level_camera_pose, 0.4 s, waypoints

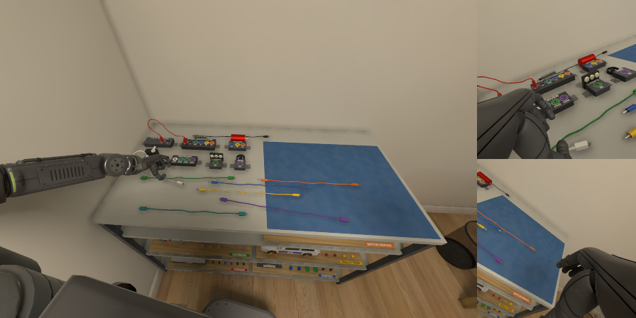R 475 310 106, 0 100 0, 23 0 97, 81, tips 13 -10 103, 18 89 104, 3 90 105, -11 90 102, -24 88 86. L -273 540 436, 45 89 -2, -12 4 -99, 20, tips 14 -17 90, 13 -63 92, 6 -36 63, -8 -34 55, -18 -33 50. Base. Head 14 47. Camera 621, 0 73 68, 100 0 0
R619577276500600500523500597081t500500500i500500500m500500500r500500500l500500500 L432635359545589498488504401020t500500500i500500500m500500500r500500500l500500500 B500500500 E500500

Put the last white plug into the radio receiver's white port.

R619577277 L435645355550587494488500401020r500500499l501500500
